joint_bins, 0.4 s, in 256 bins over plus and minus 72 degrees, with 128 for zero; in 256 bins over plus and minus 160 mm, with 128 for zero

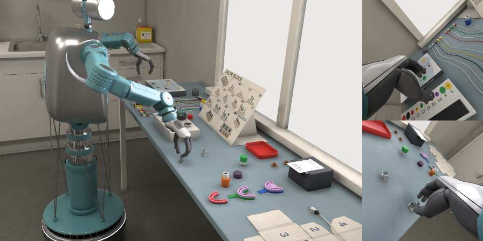R joints 99 101 -118 113 37 -65 99, 343 -597 50, 0 0 -100, 40 -92 0, 22, tips 15 28 125, 24 65 126, 6 65 125. L joints 46 73 -37 132 52 -78 52, 451 310 165, 0 0 -100, -100 0 0, 54, tips 15 -12 124, 24 -81 125, 6 -81 125. Torso joints 283. Base. Camera -185 -1861 716, 36 86 -36, 93 -37 3

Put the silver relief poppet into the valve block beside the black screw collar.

126 126 126 126 126 131 132 58 128 128 128 128 128 128 128 128 128 128 128 128 128 128 128 128 143 128 128 128 128 128 128 128 128 128 128 128 128 128
